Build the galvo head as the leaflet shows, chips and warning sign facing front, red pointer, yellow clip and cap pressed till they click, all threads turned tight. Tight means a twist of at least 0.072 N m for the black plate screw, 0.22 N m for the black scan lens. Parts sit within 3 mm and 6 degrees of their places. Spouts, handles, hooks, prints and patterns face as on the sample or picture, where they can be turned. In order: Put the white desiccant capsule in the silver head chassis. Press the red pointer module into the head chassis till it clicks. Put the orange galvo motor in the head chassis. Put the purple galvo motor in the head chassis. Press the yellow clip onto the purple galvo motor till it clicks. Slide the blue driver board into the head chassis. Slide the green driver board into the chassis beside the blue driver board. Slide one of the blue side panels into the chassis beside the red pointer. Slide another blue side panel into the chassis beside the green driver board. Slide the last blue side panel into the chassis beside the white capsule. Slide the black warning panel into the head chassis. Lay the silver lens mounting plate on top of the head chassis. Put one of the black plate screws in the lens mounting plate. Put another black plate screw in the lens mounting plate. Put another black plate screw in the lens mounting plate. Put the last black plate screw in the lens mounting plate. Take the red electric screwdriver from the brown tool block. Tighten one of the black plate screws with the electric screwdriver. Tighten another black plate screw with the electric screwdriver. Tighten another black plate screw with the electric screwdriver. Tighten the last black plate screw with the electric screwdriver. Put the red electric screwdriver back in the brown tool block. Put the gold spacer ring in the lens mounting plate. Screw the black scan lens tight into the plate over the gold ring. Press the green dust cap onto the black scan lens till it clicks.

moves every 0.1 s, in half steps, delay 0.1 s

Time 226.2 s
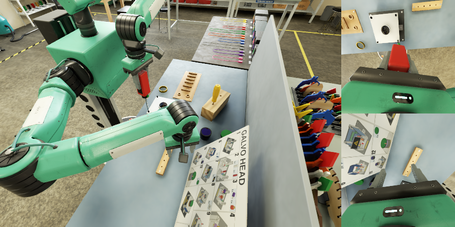C549 R510637320500600501402500481074e423581287 L472600378498600501444500417042e500529466

L499506503
L499508503
L499510503
L499512503
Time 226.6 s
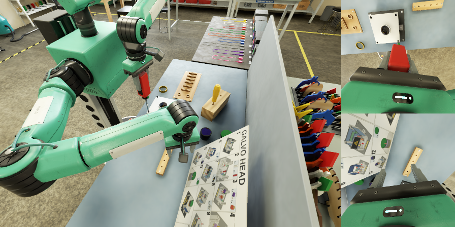C549 R510637320500600501402500481074e423581287 L472602378498600501444500417042e500530466

L499516503
L501518502
hold
hold
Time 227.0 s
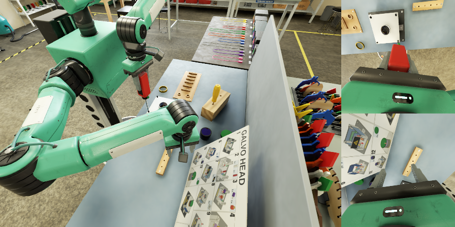C549 R510637320500600501402500481074e423581287 L472602378498600501444500417042e501530466

L499518503
L499518503
hold
hold
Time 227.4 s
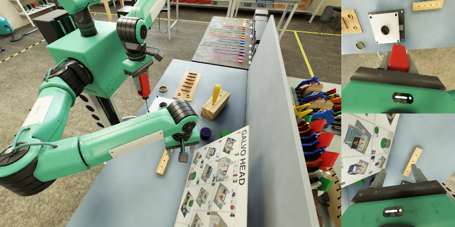C549 R510637320500600501402500481074e423581287 L472602378498600501444500417042e501530466

L501518502
hold
L499518503
L499518503
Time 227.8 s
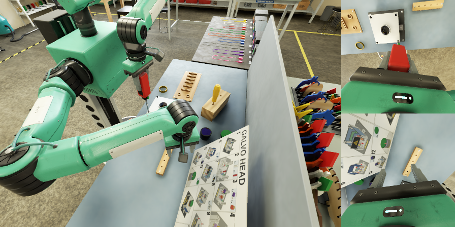C549 R510637320500600501402500481074e423581287 L472602378498600501444500417042e501530466

hold
hold
L499518503
hold
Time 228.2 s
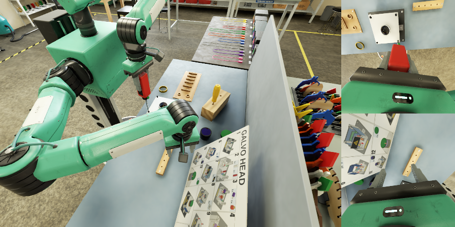C549 R510637320500600501402500481074e423581287 L472602378498600501444500417042e501530466

L499518503
L501518502
hold
L501518502
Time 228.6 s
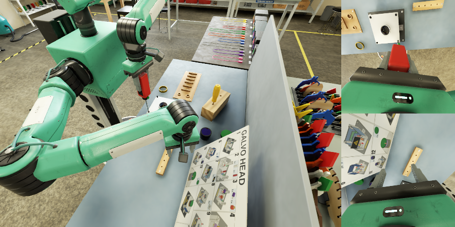C549 R510637320500600501402500481074e423581287 L472602378498600501444500417042e501530466

L499518503
L499518503
hold
hold
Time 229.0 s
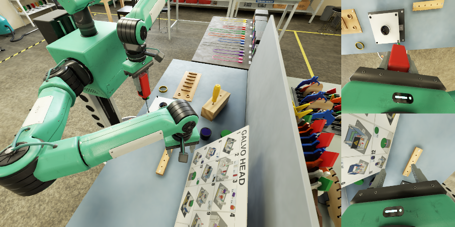C549 R510637320500600501402500481074e423581287 L472603378498600501444500417042e501530466

hold
L499516503498502501500
hold
hold
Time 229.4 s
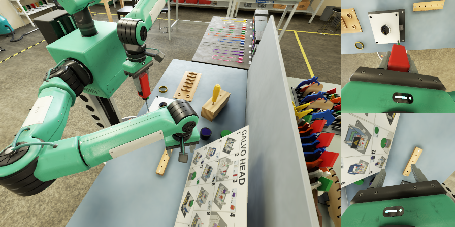C549 R510637320500600501402500481074e423581287 L472603379498600501445500416042e501530466

hold
hold
hold
hold
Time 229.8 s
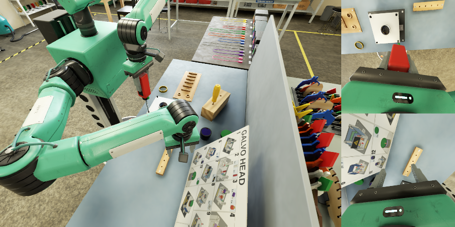C549 R510637320500600501402500481074e423581287 L472603378498600501445500416042e501530466

L499506503
L499496503
L499488503
L499478503
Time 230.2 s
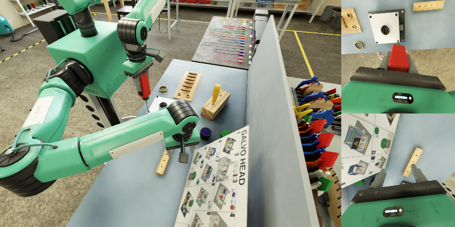C549 R510637319500600501402500481074e423582287 L472603378498600501445500417042e501530466

L501468508
L503458520
L509464542
L517492558
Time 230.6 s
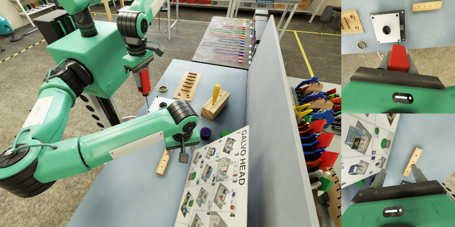C549 R510636320500600501402500481074e423581287 L474597384498600500443499418042e501528471

L526502571
L528500583
L523498581
L518498568e512502562
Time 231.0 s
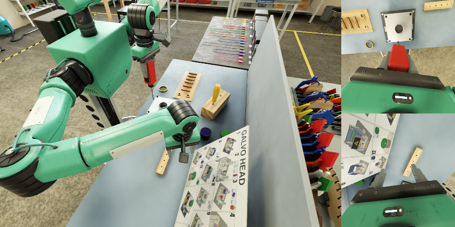C549 R510637320500600501402500481074e423581287 L480598400498600500444499417042e506529488

L511502543
L504504524
L502504512
L500500506
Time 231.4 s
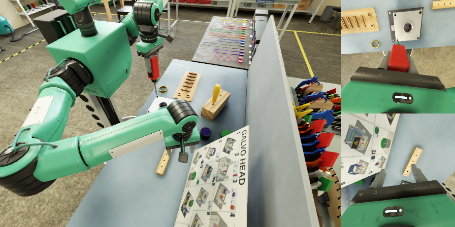C549 R510637320500600501402500481074e423581287 L481599405498600500444499417042e507529494

hold
hold
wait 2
L501500502
L503502503
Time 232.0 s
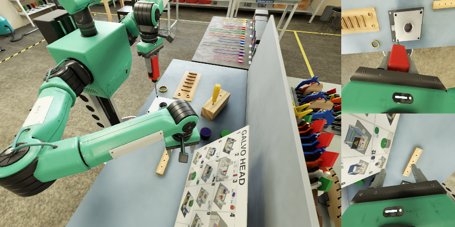C549 R510637320500600501402500481074e423581287 L482599405498600500444499417042e507529494

L503504503
L501504502
L499506503
L497506503
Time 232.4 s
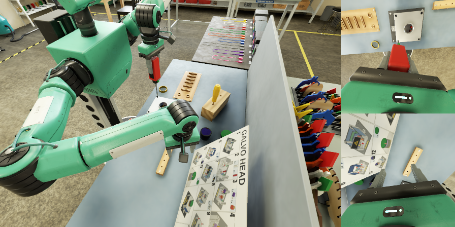C549 R510637320500600501402500481074e423581287 L482601405498600501444499417042e508530494

L497508503
L499510503
L501512502
L501516502
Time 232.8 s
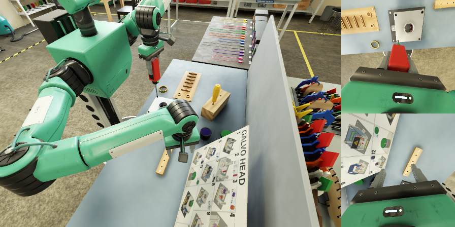C549 R510637320500600501402500481074e423581287 L482602405498600501444499417042e508530493

hold
L501518502
hold
hold
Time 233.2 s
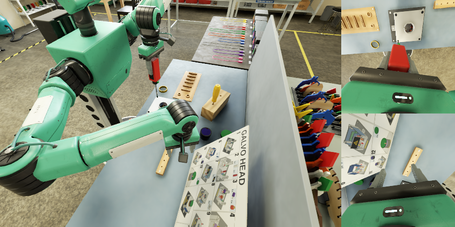C549 R510637320500600501402500481074e423581287 L482602405498600501444499417042e508530493

hold
hold
L501518502
hold
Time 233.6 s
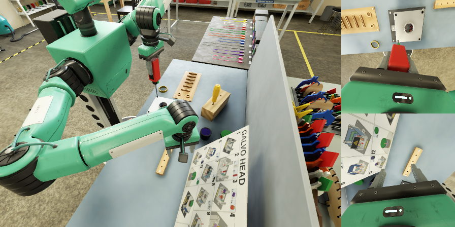C549 R510637320500600501402500481074e423581287 L482602405498600501444499417042e508531493

hold
L499518503
hold
hold
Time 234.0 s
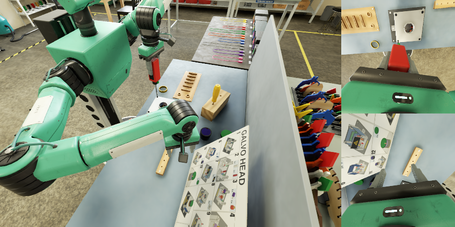C549 R510637320500600501402500481074e423581287 L482602405498600501444500417042e508530493

L501518502
hold
L501518502
hold
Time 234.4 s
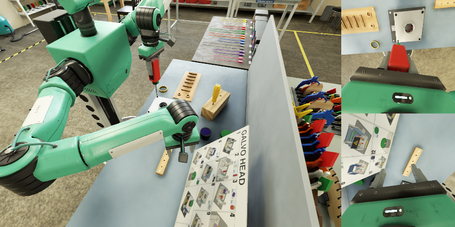C549 R510637320500600501402500481074e423581287 L482602405498600501444500417042e508531493

hold
hold
L501518502
hold
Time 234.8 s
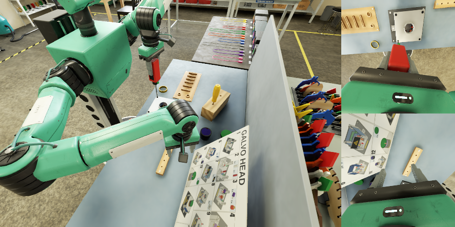C549 R510637320500600501402500481074e423581287 L482602405498600501444500417042e508531493

hold
hold
hold
hold
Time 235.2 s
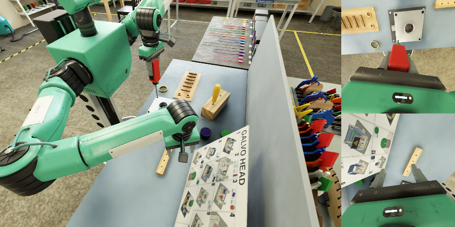C549 R510637320500600501402500481074e423581287 L482603405498600501444500417042e508531493

hold
hold
hold
hold
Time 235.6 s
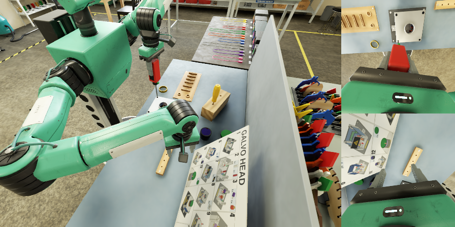C549 R510637320500600501402500481074e423581287 L482603405498600501445499416042e508531493

hold
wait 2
L499506503
L499496503
L499486503
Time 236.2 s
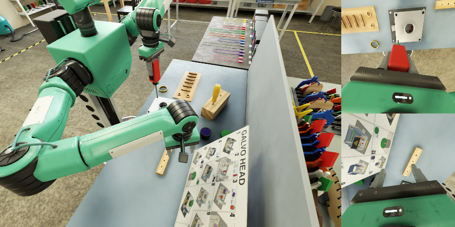C549 R510637320500600501402500481074e423581287 L482603405498600501445500417042e508531493

L501474504
L510460503
L523450504
L550448508499504496500
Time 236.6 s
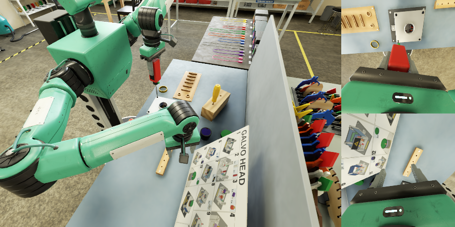C549 R510637319500600501402500481074e423581287 L485598405498600500444499417042e508530495

L570486511
L594500508500502500500e523528515
L605500509500504500500e520528514
L606498511500504500500
